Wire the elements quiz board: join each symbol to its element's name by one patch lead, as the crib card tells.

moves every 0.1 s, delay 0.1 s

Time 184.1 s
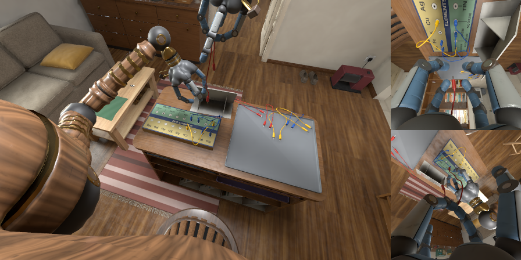C556 R515574392476597508408474529000t500493665i615500677m500508666r385500677e609527318 L501640392550585484464537586051t500535679i535500679m500465679r465500679e392620342

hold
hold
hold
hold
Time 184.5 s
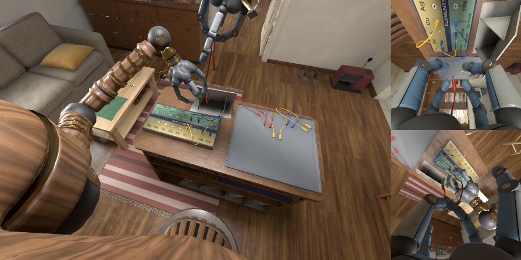C556 R515574392475597508408474529000t500493665i615500677m500508666r385500677e609527318 L501640392550585484464537586051t500535679i535500679m500465679r465500679e392620342

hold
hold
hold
L508496494498500501500t500497500i497500500m500503500r503500500
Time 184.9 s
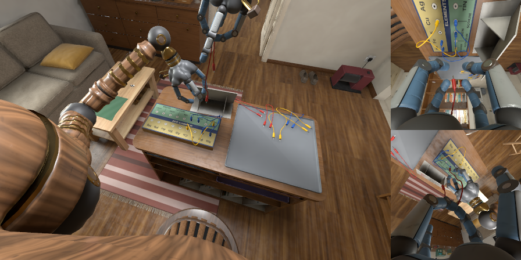C556 R515574392476597508408474529000t500493665i615500677m500508666r385500677e609527318 L501640392550585484464537586051t500535679i535500679m500465679r465500679e392620342

L516493491496500502500t500495500i495500500m500505500r505500500e510491512
L521493490495499503500t500495500i495500500m500505500r505500500e514489515
L523494490495500503500t500495500i495500500m500505500r505500500e518492515
L519496492496500502500t500495500i495500500m500505500r505500500e516495512
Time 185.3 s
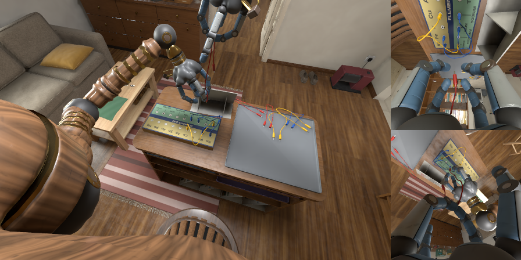C556 R515574392476597508408474529000t500493665i615500677m500508666r385500677e609527318 L508639389547586479462541583041t500530679i531500679m500469679r469500679e398617347

L513498495497500501500t500495500i495500500m500505500r505500500e511497508
L506499496t500495500i494500500m500506500r506500500
Lt500495500i494500500m500506500r506500500
Lt500495500i494500500m500506500r506500500
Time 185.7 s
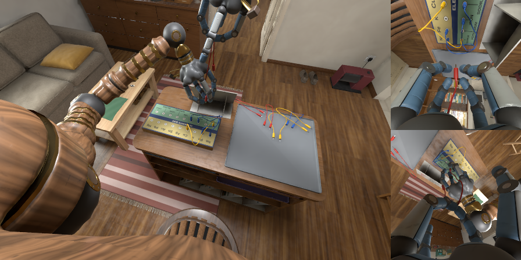C556 R515574392475597508408474529000t500493665i615500677m500508666r385500677e608527318 L513638387546586475462544581029t500524679i525500679m500475679r475500679e400616349

L501499499t500495500i494500500m500506500r506500500
Lt500495500i494500500m500506500r506500500
Lt500495500i494500500m500506500r506500500
Lt500494499i493500499m500506499r506500499
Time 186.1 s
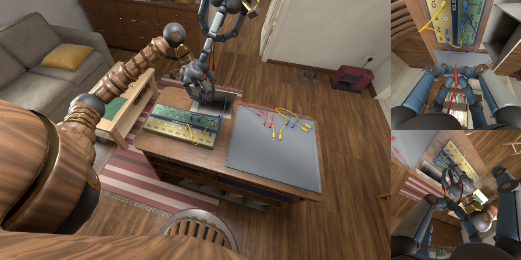C556 R515574392476597508408474529000t500493665i615500677m500508666r385500677e609527318 L513638387546585475462544581016t500518679i518500680m500482680r482500680e401616349

Lt500494500i493500499m500507499r507500499
Lt500499500i498500499m500502499r502500499
Lt500493495i487500492m500512493r512500493
Lt500485490i477500485m500522485r522500485
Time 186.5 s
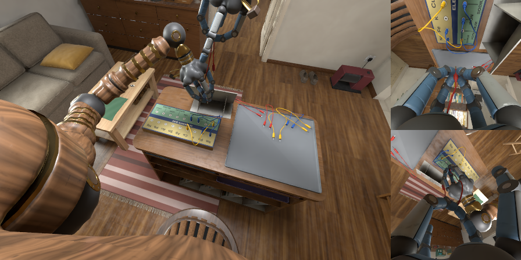C556 R515574392475597508408474529000t500493665i615500677m500508666r385500677e609527318 L513638387546585475462544581010t500515680i515500680m500485680r485500680e401616349

Lt500480486i470500479m500529480r529500480
Lm500527481r527499481
Lt500481488m499526482r526499482
hold
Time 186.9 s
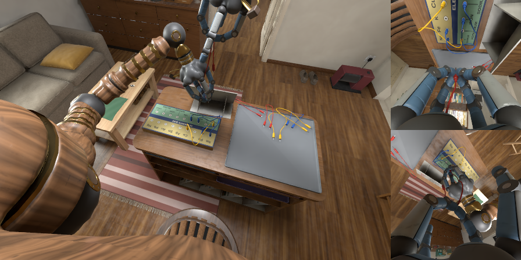C556 R515574392475597508408474529000t500493665i615500677m500508666r385500677e609527318 L513638387546585475462544581006t500513678i513500679m500487678r488500678e401616349

Li472501480
R501500498 L501500498
R503505497500500501500 L501505495501500501500
R506512496501500502500 L500513491503500503500
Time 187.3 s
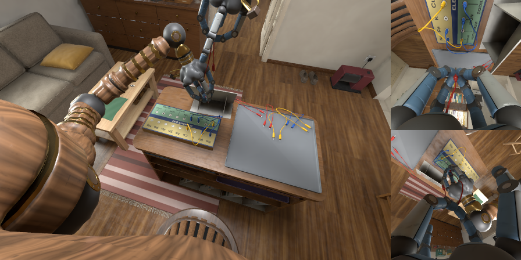C556 R515575392475597508408474529000t500493665i615500677m500508666r385500677e610528318 L513639386545586476462543582006t500513678i513500678m500488678r488500678e401617349

R510522495502500504500e518516496 L501525489505500506500
R513530494502500505500e524522494 L501535488506500508500
R514534493501500506500e526528493 L501541489507501509500
R514536493501500507500e527531492 L501543491508501510500
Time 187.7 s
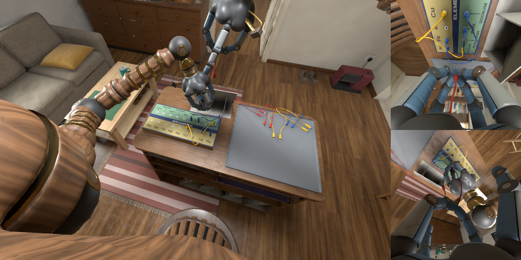C556 R519588390469594510410467528000t500493665i615500677m500508666r385500677e620536315 L512654382535592483458532585006t500513678i513500678m500488678r488500678e400620346

R514536493502500506500e526532491 L501543493508500510500
R514536493502500506500e525532489 L501542494507500510500
R514536492502500506500e524534488 L501534495506501508500
R515535493502500506500e523536487 L501526497505501505500
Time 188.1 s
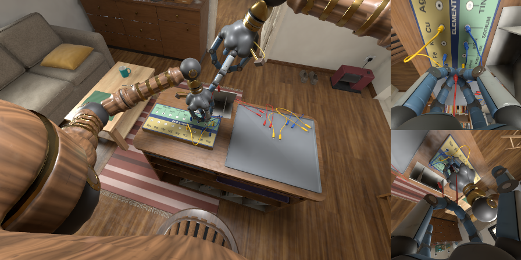C556 R525605388460591513413458527000t500493666i615500677m500508667r385500677e631549310 L512672381522597492456517588006t500513678i513500678m500488678r488500678e402623345

R515535493502500506500e520535487 L501522501503500503500
R514537492502500506500e519534485 L502520504
R513536493502500506500e518535484 L503514507e506502502
R513534494501500506500e516535484 L504508509i472500481m500527482r527500482
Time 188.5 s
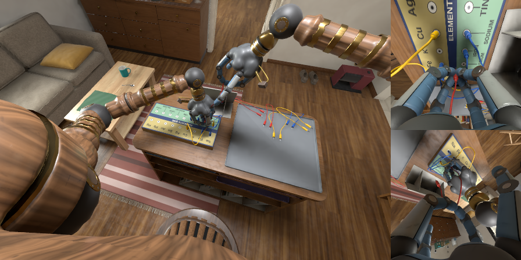C556 R530620385452586516418449526000t500493666i615500677m500508667r385500677e641563303 L513681383519598494455514588006t500513678i513500678m500488678r488500678e404625345

R512531494501500505500 L503504510
R510527494501500504500 L503504509
R507518495501500503500 L502501507
R505511497501500502500 L501500504
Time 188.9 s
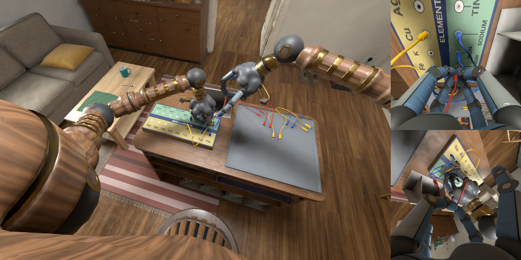C556 R535632383446583517421443525000t500493666i615500677m500508667r385500677e645576297 L514683387519598495455514588006t500513678i513500679m500488678r488500678e406625347

L501499501
R500500499
hold
hold
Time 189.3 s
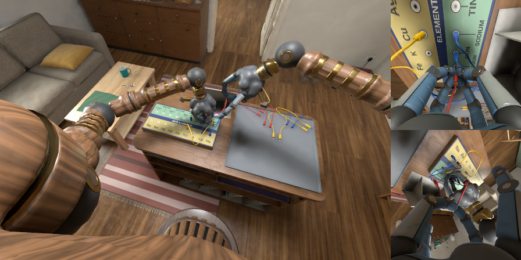C556 R535634383445582517422443525000t500493666i615500677m500508667r385500677e646577296 L514683388519598495455513588006t500513678i513500679m500488678r488500678e407625347

hold
hold
hold
hold
L499501499499500497500
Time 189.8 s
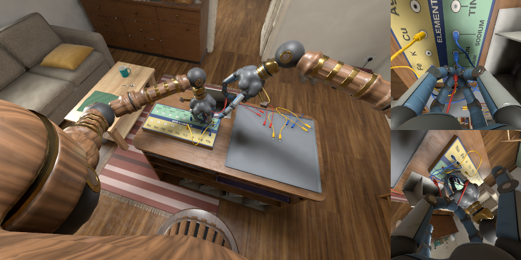C556 R535634383445582517422443525000t500493666i615500677m500508667r385500677e646577296 L514683388519598495455513588006t500513678i513500679m500488678r488500678e407625347

L498502499499500494500
R499500499 L498501500
L499501499
L500503499
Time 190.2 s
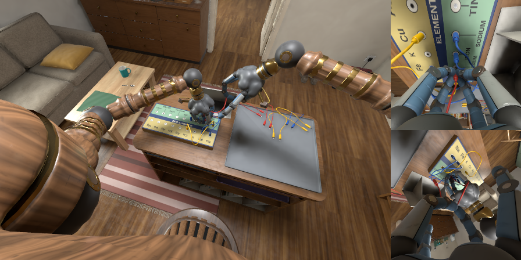C556 R535634383446582517422443525000t500493666i615500677m500508667r385500677e646577296 L514684388525597494456517588006t500513678i513500679m500488678r488500678e405627344

L501504499
L500503499
R500499499 L500504499
hold
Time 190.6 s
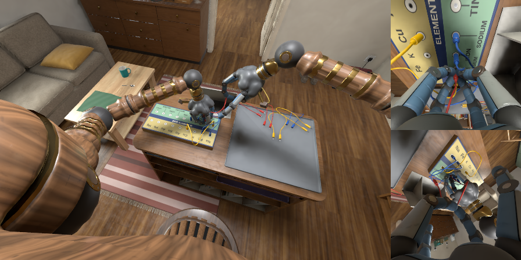C556 R535634384445582517422443525000t500493666i615500677m500508667r385500677e646577296 L514685388525597494456517588006t500513678i513500678m500488678r488500678e405628344

hold
R500499499
hold
L500502499t500479486i468500477m500531478r531500478
L500504499t500476483i463500472m500535473r535500473
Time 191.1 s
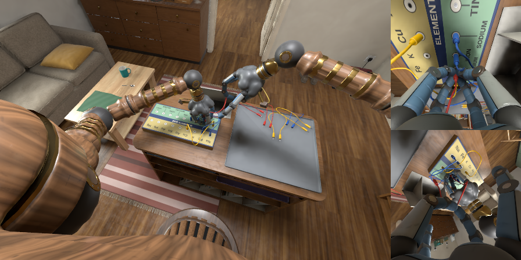C556 R535634384445582517422443525000t500493666i615500677m500508667r385500677e646577296 L514686388524597494456517588006t500513678i513500678m500488678r488500678e405628344

L500507499501500501500t500475482i463500471m500536472r536500472
L501509499
L501510499
L500510499
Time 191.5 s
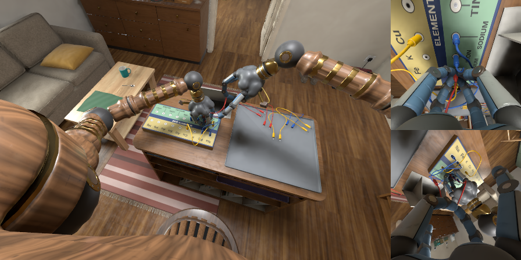C556 R535634384445582517422443525000t500493666i615500677m500508667r385500677e646577297 L514688388524597495456515588005t500513677i513499678m500488678r488500677e405628344

L500506499
L500503499
L500501499
L501500499
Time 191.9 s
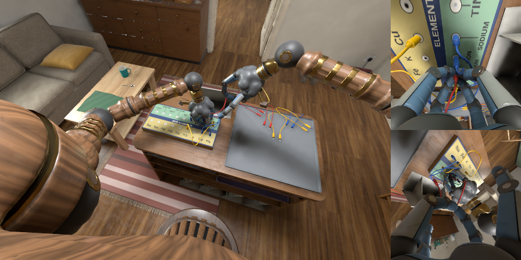C556 R535634384445582517422443525000t500493666i615500677m500508667r385500677e646577296 L514688388524597495456515588005t500513677i513499678m500488678r488500677e405628343

hold
hold
Lt500479485i467501475m500531476r531500476
Lt500496494i487501489m500511490r511500490
Lt500515500i512501498m500487499r486500499
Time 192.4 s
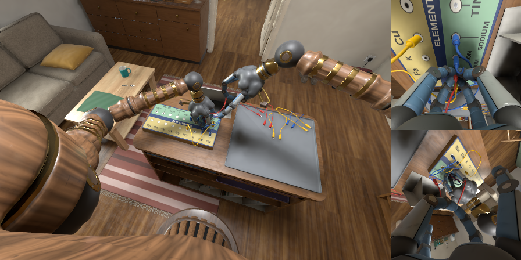C556 R535634384445582517422443525000t500493666i615500677m500508667r385500677e646577296 L514688388523597495456515588006t500514677i513500678m500488677r488501677e405628343

L500500499t500517501i521500501m500477502r477499502
Lt500522503i524500502m500474503r475499503
Lt500519503i516500503m500484503r485499503
Lt500516503i511500503m500492502r495500501
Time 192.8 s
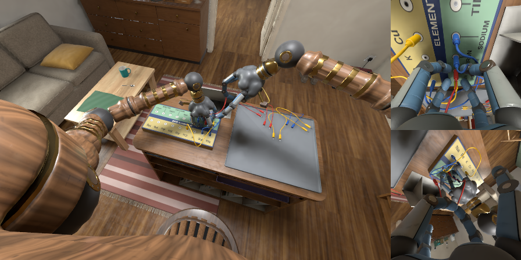C556 R535634384445582517422443525000t500493666i615500677m500508667r385500677e646577296 L514688388524597495456515588047t500532677i532500677m500465678r465500678e405628343

Lt500513503i508500503
L499498500t500501501i499500500m500504498r505500498
L499492500t500491497i488500495m500516493r515500493
L499482500t500480492i475500488m500526487r525500487
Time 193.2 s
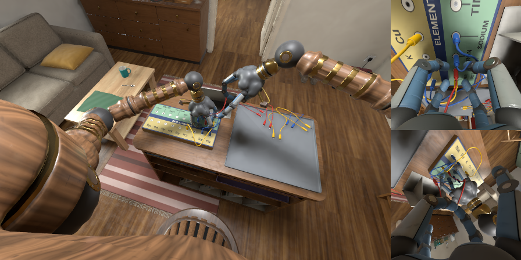C556 R535634384445582517422443525000t500493666i615500677m500508667r385500677e646577296 L514686388524597495456515588047t500535677i531500677m500469677r469500676e405628344

L498469500t500479491i473500486m500526486r526500486
R497498499 L495463502499500498500t500489496i486500493m500514494r513500494e495484508
R492498500 L490463505498500494500t500515508i522500511m500479511r479500511e489488502
R484498502 L482467511496500490500i530499514m500472514r472500514e483495494
